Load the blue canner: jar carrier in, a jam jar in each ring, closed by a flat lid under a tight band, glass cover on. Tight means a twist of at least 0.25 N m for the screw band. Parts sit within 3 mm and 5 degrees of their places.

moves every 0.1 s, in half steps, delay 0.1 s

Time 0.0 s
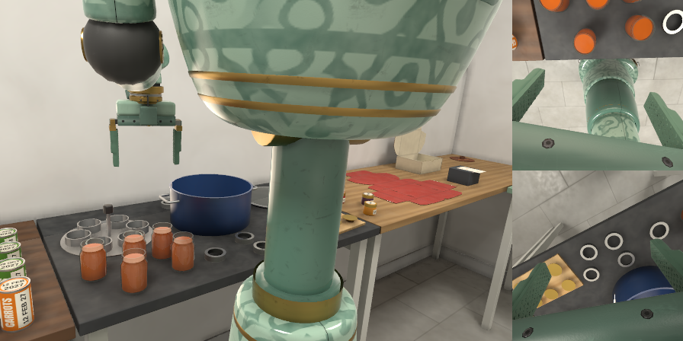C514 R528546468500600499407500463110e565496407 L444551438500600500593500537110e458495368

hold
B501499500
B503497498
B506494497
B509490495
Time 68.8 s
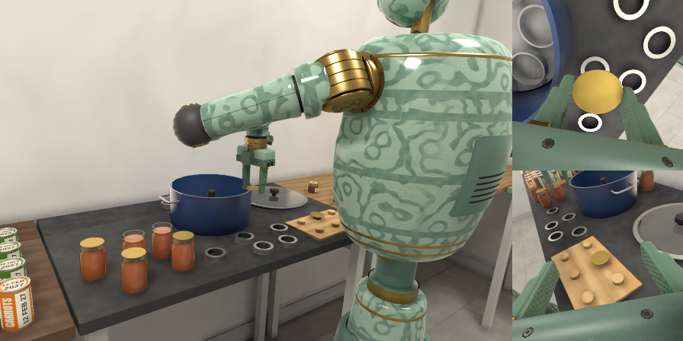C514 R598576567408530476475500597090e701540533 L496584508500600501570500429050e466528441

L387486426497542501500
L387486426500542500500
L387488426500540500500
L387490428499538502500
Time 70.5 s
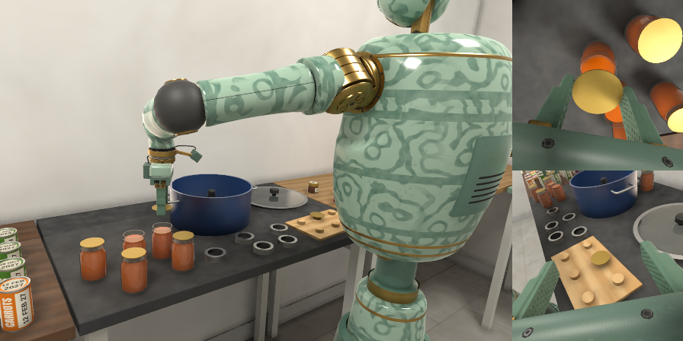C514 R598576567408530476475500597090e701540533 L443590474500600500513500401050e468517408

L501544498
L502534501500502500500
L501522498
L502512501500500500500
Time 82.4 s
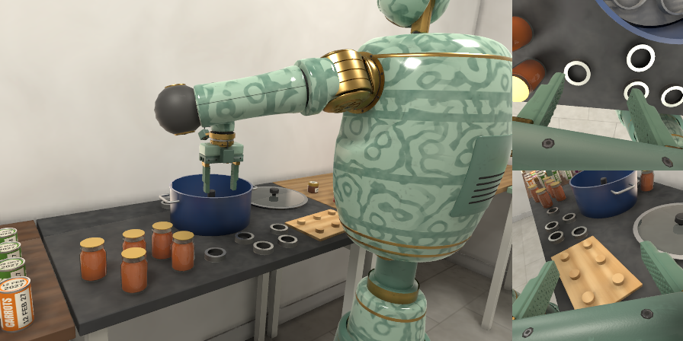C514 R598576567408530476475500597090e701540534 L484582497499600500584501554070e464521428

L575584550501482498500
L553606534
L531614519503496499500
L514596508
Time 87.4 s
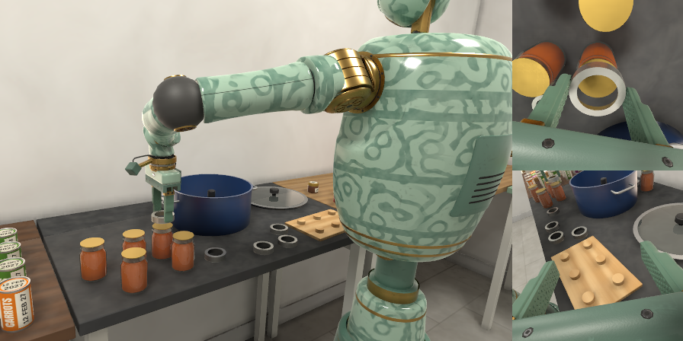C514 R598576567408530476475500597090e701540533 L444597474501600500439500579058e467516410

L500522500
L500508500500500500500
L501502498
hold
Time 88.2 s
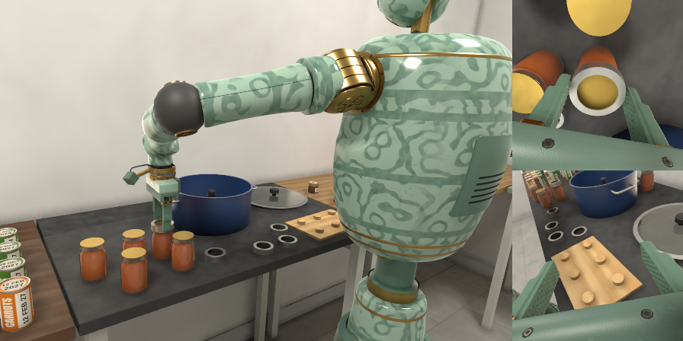C514 R598576567408530476475500597090e701540534 L444600474501600500458500591058e467518411

L500502500500600500500
L500504500500610500500
L500504500499612502500
L500504500499612502500
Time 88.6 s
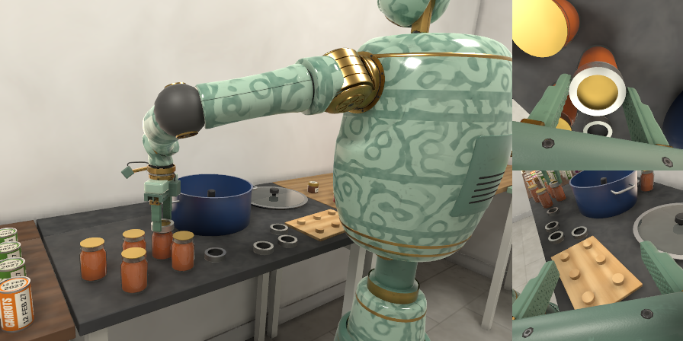C514 R598576567408530476475500597090e701540533 L443600474501600499535500594058e467519411

L500504500498612499500
L501504498498610499500
L501504498499610502500e497494501
L501504498499612502500
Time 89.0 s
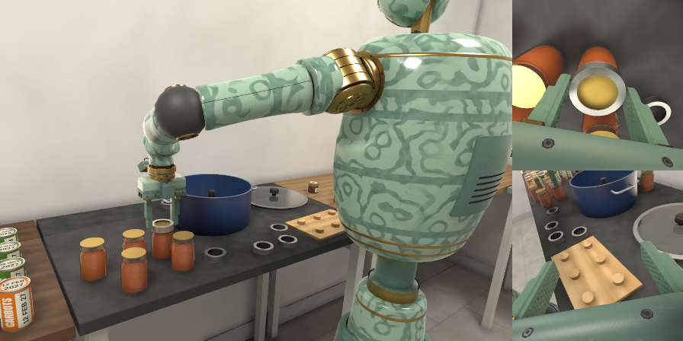C514 R598576567408530476475500597090e701540534 L443600474500600499593500537058e467518411

L499504497498612499500
L499504497497612501500
L499504497499610502500
L500504500500610500500
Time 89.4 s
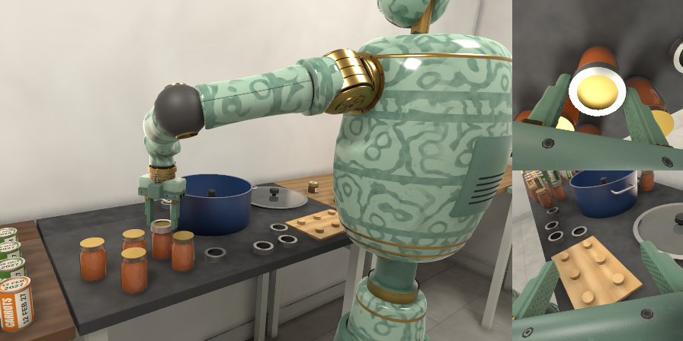C514 R598576567408530476475500597090e701540534 L443601474499600499589500455058e467519411

L498504499500612500500
L498504499500612500500
L500504500500610500500
L500504500500610500500
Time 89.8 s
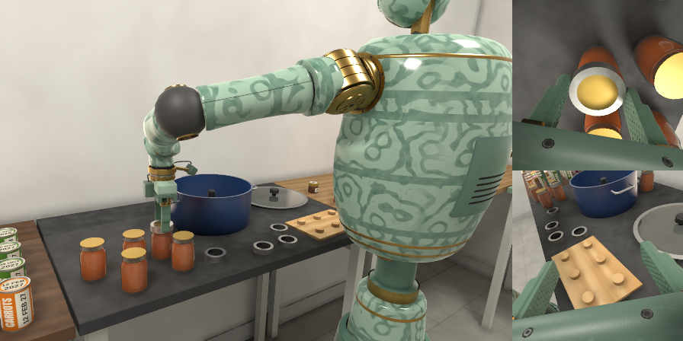C514 R598576567408530476475500597090e701540534 L443601473499600500527500404058e467519411

L499504502500610500500
L499504502502602501500
L502504501500588500500
L502504501500552500500
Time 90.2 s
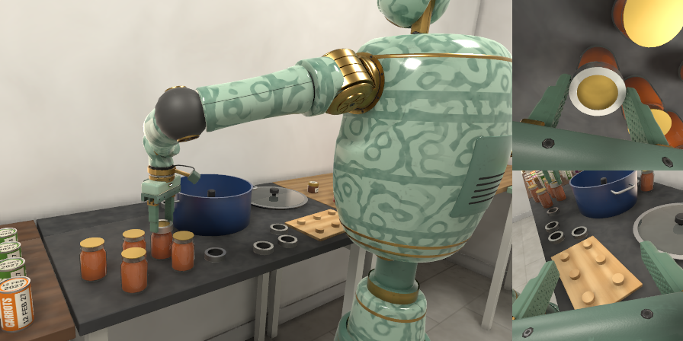C514 R598576567408530476475500597090e701540534 L443601474499600500453500412058e468520410

L500504500500518500500
hold
L500504500500500500500
hold
R496500498 L500500500
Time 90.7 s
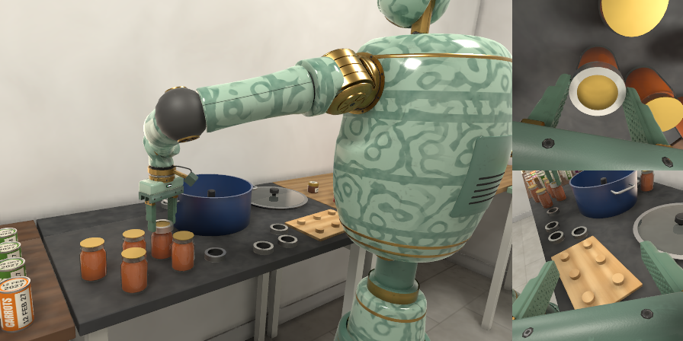C514 R598576567408530476475500597090e701540534 L443601474499600501446500416058e468520410

R477498493499496502500 L500482500500492500500
R452498485498490504500 L502454501500478500500
R421498477497484507500 L506418507502444501500
R394496470495480513500 L516394515502410501500
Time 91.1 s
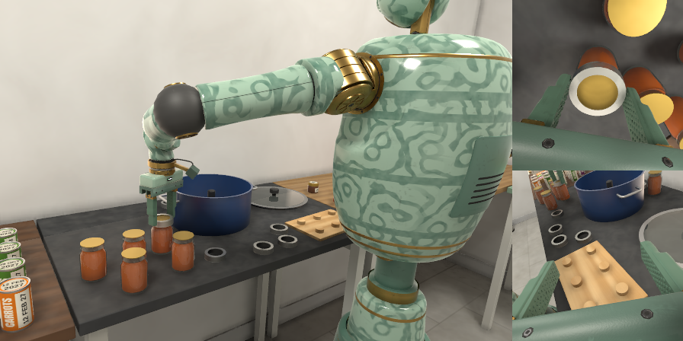C514 R588576563409526469468500595090e695545539 L444592474499600501465500407058e467516408

R375494467494478515500e399580537 L528386531500392500500
R370496465494480515500 L544394546501388498500
R372496465495482513500 L559416563502392501500
R375496462495482513500 L570438573500394500500e482496562
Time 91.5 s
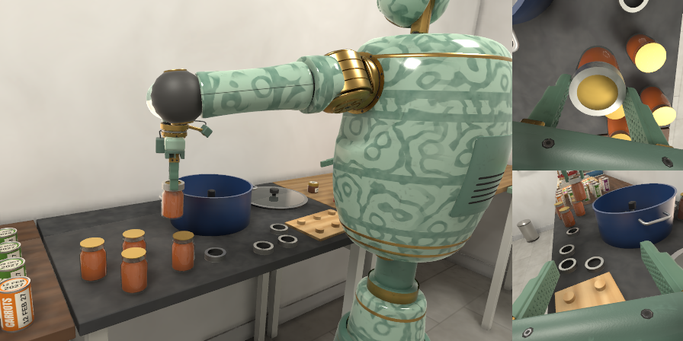C514 R560575556412514454454500589090e671561546 L453570483498600500543501410058e466512412

R377496459494486510500 L578458584501392498500e480496581
R374496455494490509500 L585474588503390499500e484496588
R373496451495492507500 L591488591500390500500
R374496449497494507500 L589494590500390500500
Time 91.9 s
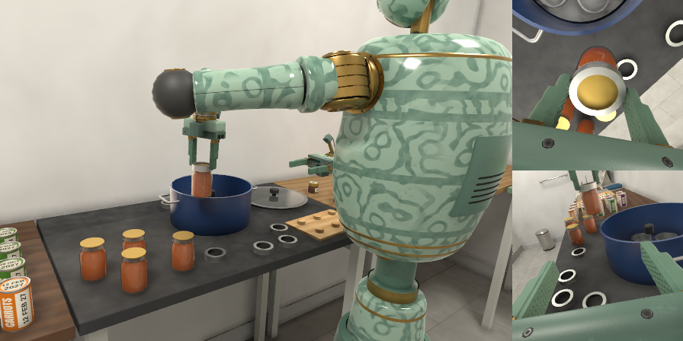C514 R533574547416506445445501584090e645568548 L470565502499600498595501470058e462512431

R375498445497496507500 L587496589500388500500
R378498440496496505500 L582496585502390501500
R381498432 L567494568503400499500
R386498430499500502500 L548496547503414499500
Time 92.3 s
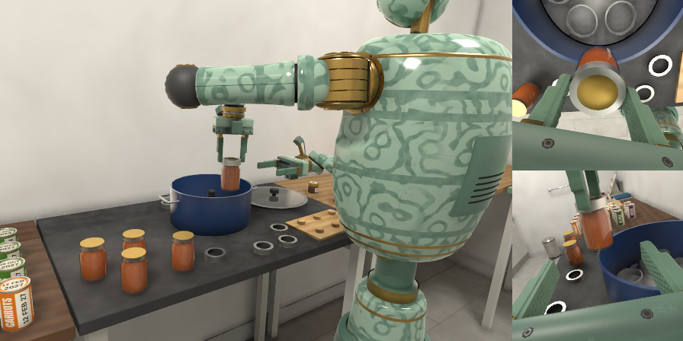C514 R506574534419501442442501581090e619569543 L487565520500600497588501548058e464508453

R409498437 L529496529501446498500
R433500451 L519496516500480500500
R459500468 L511496509
R477498482
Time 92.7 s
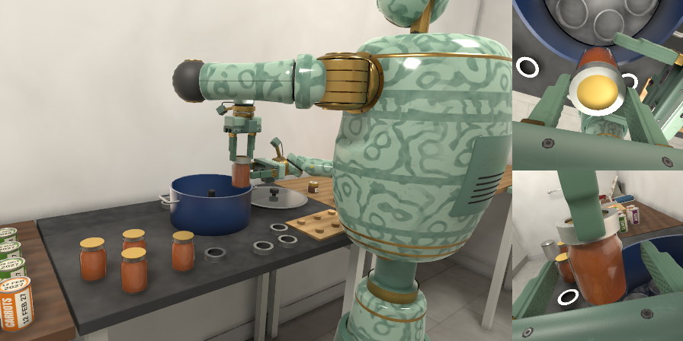C514 R490574523419500442442501581090e604566536 L492565524501600497574501568058e465506459

R489500491
hold
hold
hold
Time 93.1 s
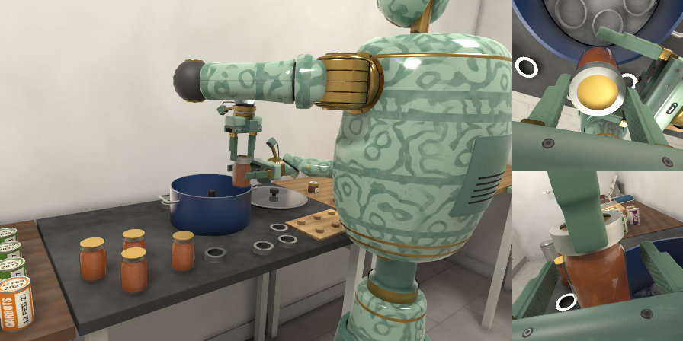C514 R488574522418500442442501582090e603566536 L492564525501600497574501568058e465506459

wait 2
R503498499500500500460
R503498499500500500460
R500500500500500500460
R500500500500500500460
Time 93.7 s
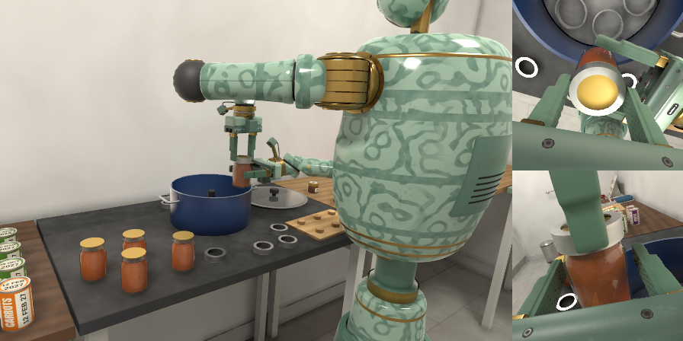C514 R489574522418500442442501582057e603566536 L492564525501600497574501568058e465506459

R500500500500500500490
R500498500500500500490
R503498499500500500490 L503496499500512500500
L503496499500536500500
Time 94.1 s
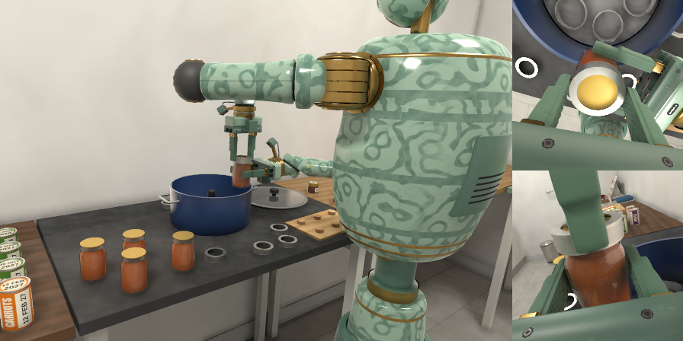C514 R488574522418500442442500582057e603566536 L492564525500600498576501565058e465507459

R501500498 L501498498500562500500
L501498498500586500500
L503498499500598500500
L503498499500600500500e503528499
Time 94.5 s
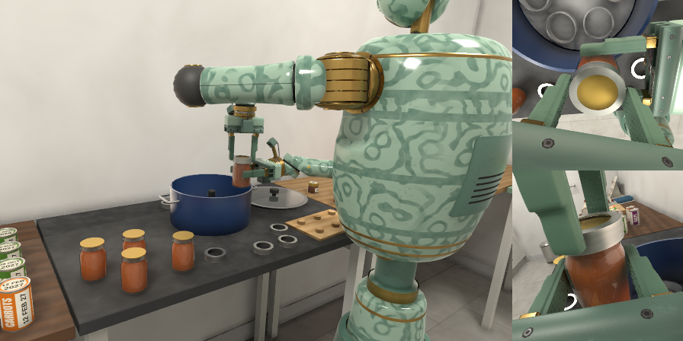C514 R488574522418500442442500582057e603566535 L492565524500600498599501511058e465510458

L503498499500602500500
L501498498499604502500
L501498498501604503500
L501498498501602503500
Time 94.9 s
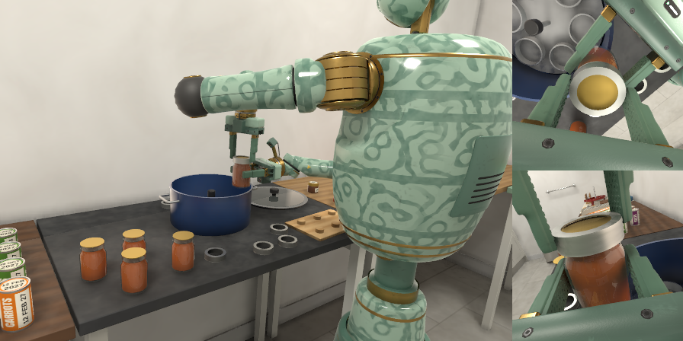C514 R488574522418500442442499582057e603566535 L492565524499600499578500438058e466516458

L502498496501602503500
L501498498502604501500e506532496
L501498498502602501500
L501498498502602501500
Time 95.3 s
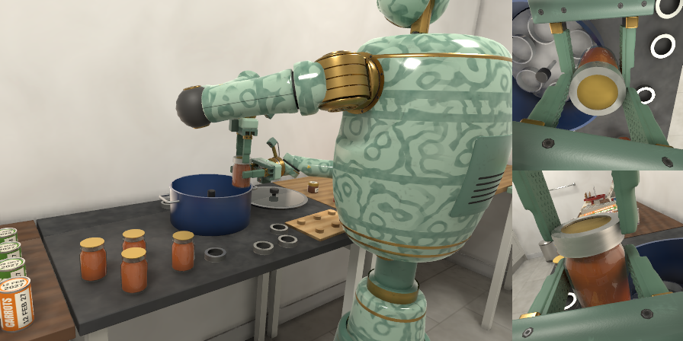C514 R488574522418501442442499582057e603566536 L492565524498600500512501401058e467522457

L501498498500602500500
L501498498500604500500e510532497
L501498498500602500500
L501498498500602500500
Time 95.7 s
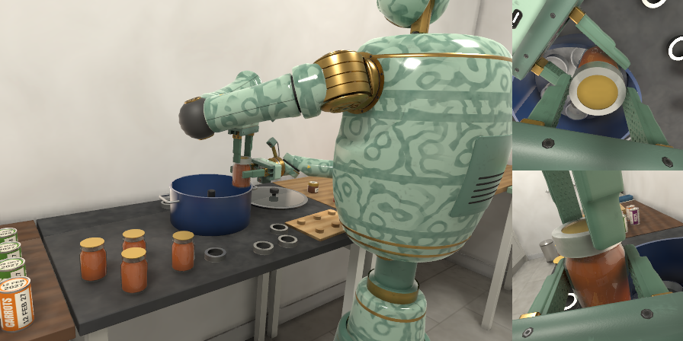C514 R488574522418501442442500582057e603566536 L492565524499600502439501421058e469528457

L501498498500602500500
L499498497500604500500
L499498497501600503500
L498498499501590503500e502504501
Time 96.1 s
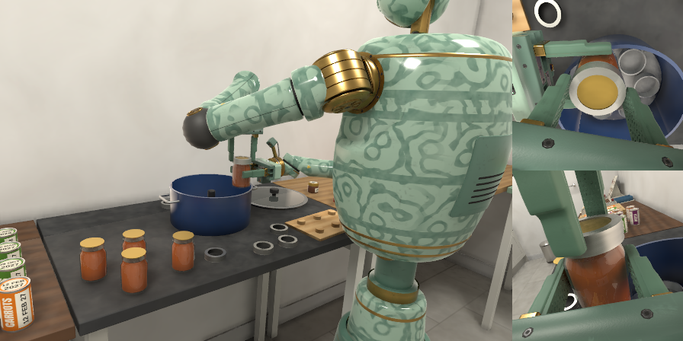C514 R488574522418500442442500582057e603566535 L492565524501600502401501485058e471533457

L500498500499568502500
L498496499499534502500
hold
hold
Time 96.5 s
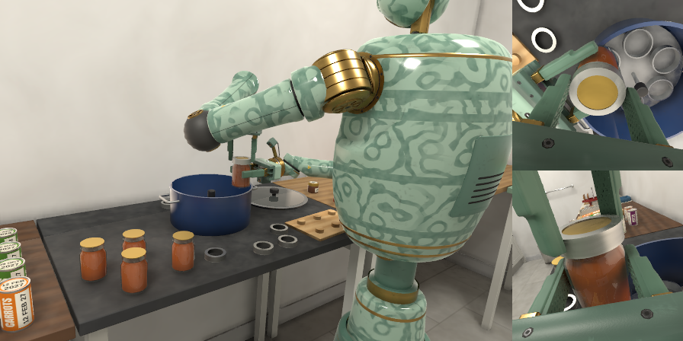C514 R488574522417500444444500583057e603566535 L492565524502600502401501516058e471533458

R503500499501496498533 L501496498
hold
hold
hold
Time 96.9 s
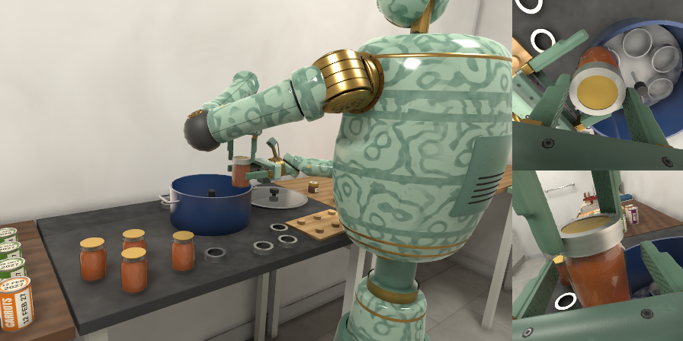C514 R488574522418501442442500582090e603566536 L492565524501600502401501517058e471533458

R504498500
R518498509
R536498523
R564498543
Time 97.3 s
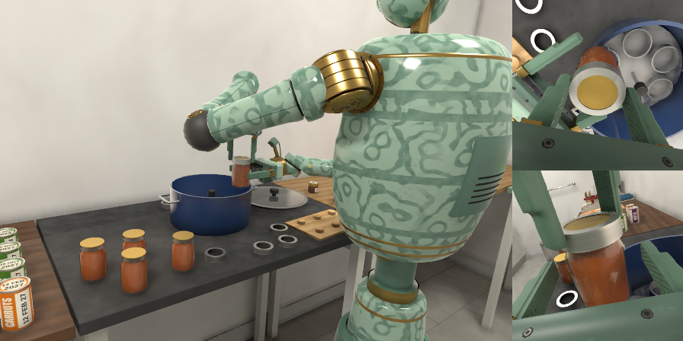C514 R492574525418501442442501582090e607567538 L492565524501600502401501517058e471533458

R588498559 L502498501500496500500
R606498564500502500500 L499498513500470500500
R614500564501502498500 L494498530500440500500
R620500560502504496500e610504521 L488496551502418501500
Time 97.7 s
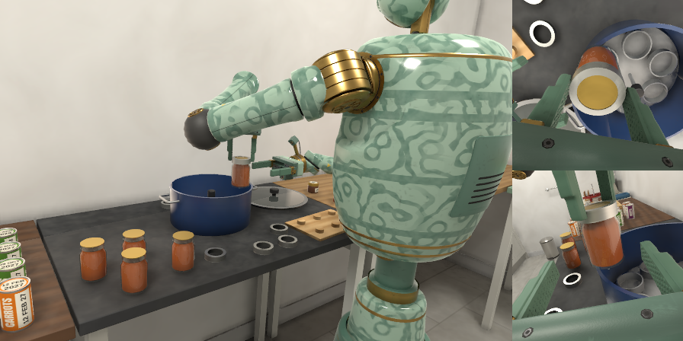C514 R514574538417503444444501583090e627570545 L491565527501600502400501493058e471532460

R621500553502504494500 L484496571502404501500
R620500549504504495500 L481502583502398501500
R617500547504506495500 L480510587501398503500
R593500536502506494500 L483530575501400503500
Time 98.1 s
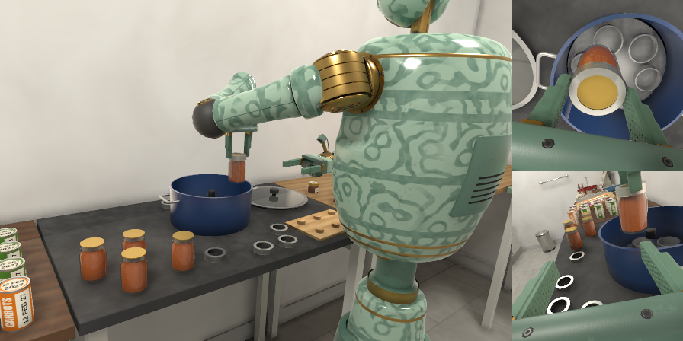C514 R540575550415508448448501585090e652567548 L487567544499600501431500428058e476527473

R566500524502504496500 L486550561502398501500
R540500514503502499500 L491568539502398501500
R525500508 L493574523501400503500
R513500501500500500500 L496564509499412502500
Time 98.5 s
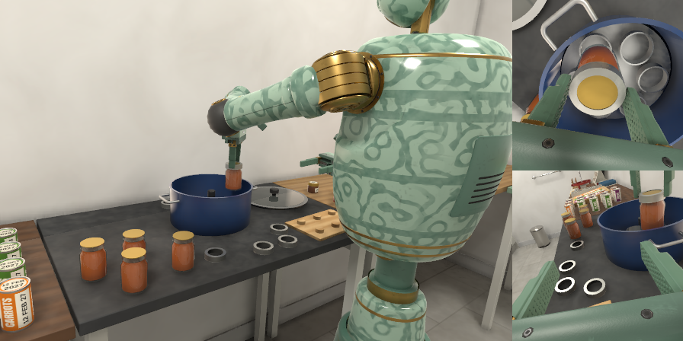C514 R550575554414511450450500586090e661564548 L484581554497600500500500400058e483529482

R504498500 L501546503500428500500
L503530499502456501500
L501518498
L499508497500498500500
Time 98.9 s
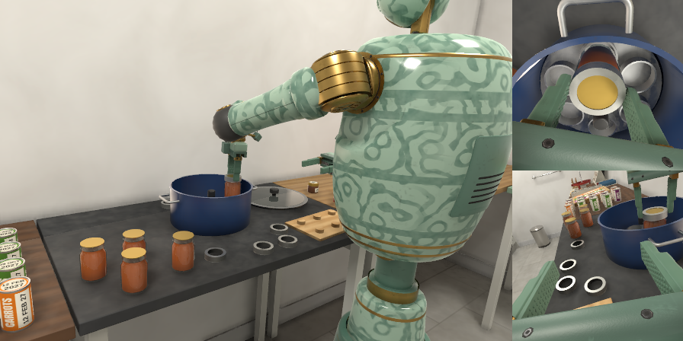C514 R550575554414510450450500586090e662564548 L484589554497600499535501406058e485532482

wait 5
R501498498
hold
hold
R503500499 L501520498499500502500
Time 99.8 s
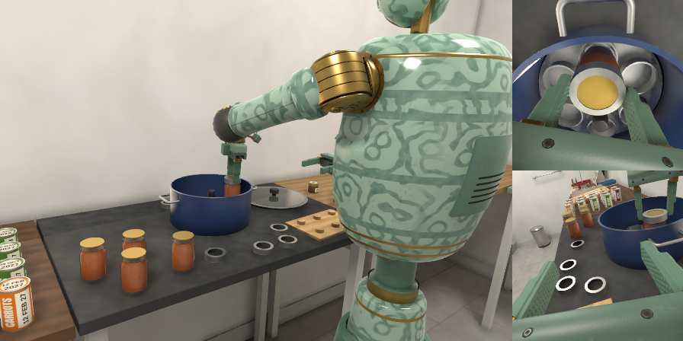C514 R550575554414510450450500586090e662564548 L484590554497600499535500406058e485532482

L501540498498500504500
L501542498
L501530498
L501518498
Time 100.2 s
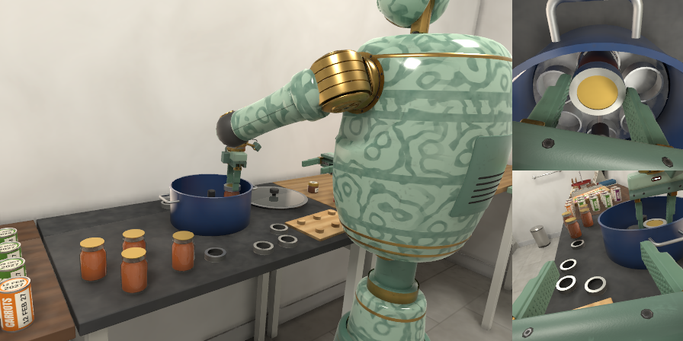C514 R551575554414510450450500586090e662564548 L484598554496600499535500406058e487536483

R501498498 L501510498
hold
hold
L500502500500500500512
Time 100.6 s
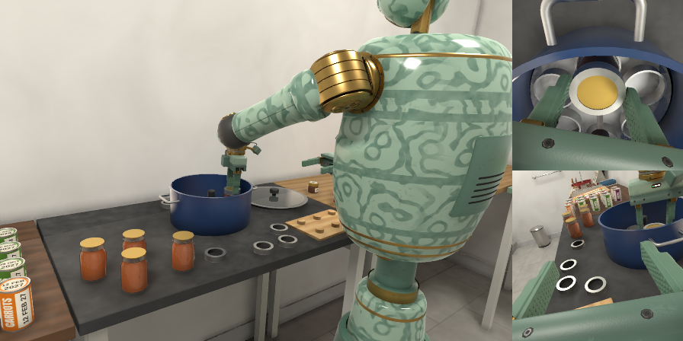C514 R551575554414510450450500586090e662564548 L484600554496600499535500406058e488536483

hold
hold
L501498498
L501494498
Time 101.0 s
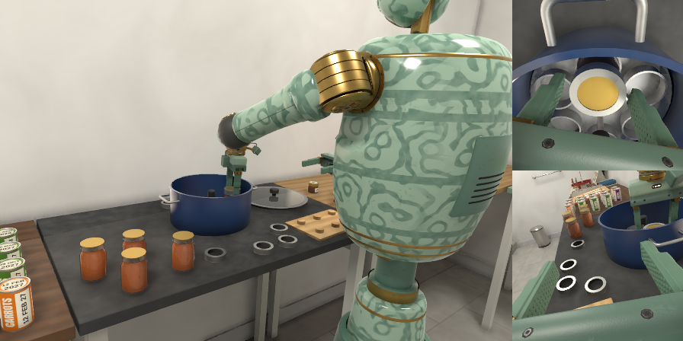C514 R551575554414510450450500586090e662564548 L484600554496600499535500406070e488537483

L501476498
L503452497500498500500
L515430489500490500500
L533418477501476498500
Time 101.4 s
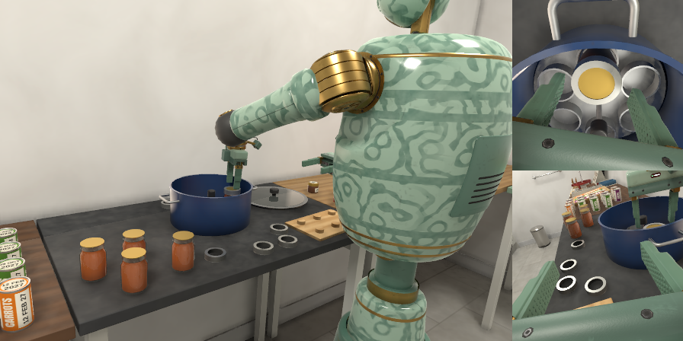C514 R551575554414510450450500586090e662564548 L486590553495600499538501407070e485533482

L564432455501456498500
L592458434499438497500
L606488420500426496500
L608514419500418496500
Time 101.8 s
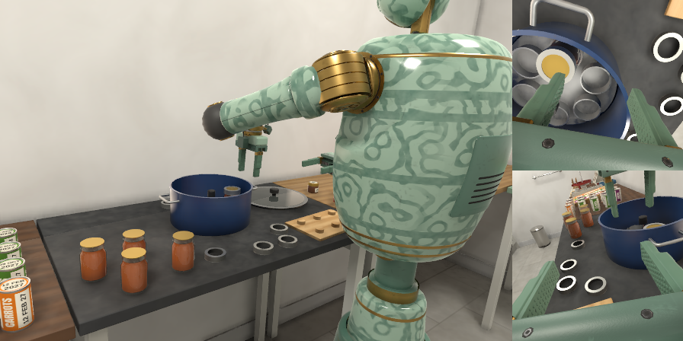C514 R551575554414510450450500586090e662564548 L503581541497600499573502432070e477529474

L604548425500414496500e496522477
L589578435502412496500e510546480
L564604453502418496500e520562478
L542616472502426496500e529568477
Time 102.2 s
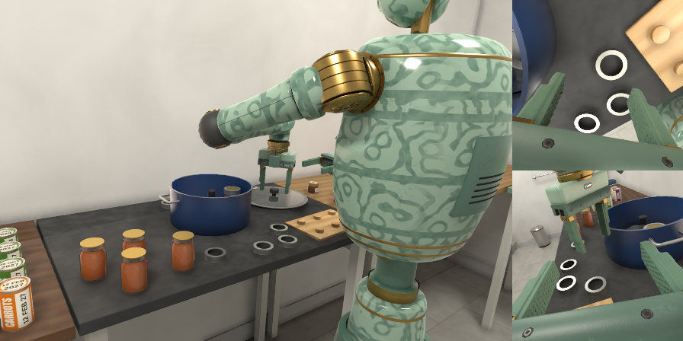C514 R551575554414510450450500586090e662564548 L522596527499600499599501489070e479538469

L521598485501442498500e527558481
L509572493503458499500
L503546497502476501500
L501526498
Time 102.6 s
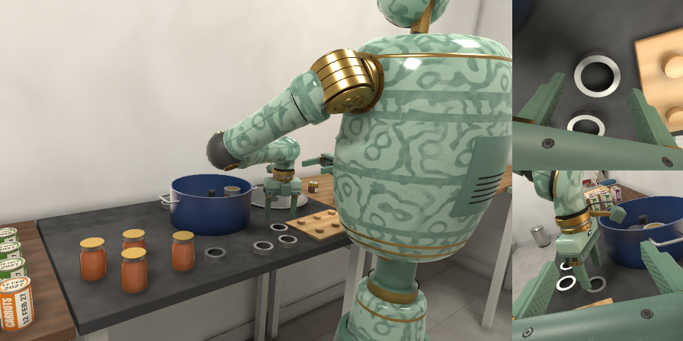C514 R551575554414510450450500586090e662564548 L525613525500600500597500522070e484547466

L500510500
hold
hold
L500520500
